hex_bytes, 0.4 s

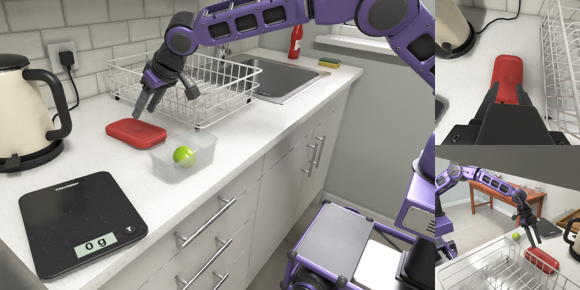R -168 319 713, -45 84 32, 58 -1 82, 38. Camera 405, 2 50 87, 100 -5 0

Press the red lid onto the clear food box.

7AA81290B80481F825863
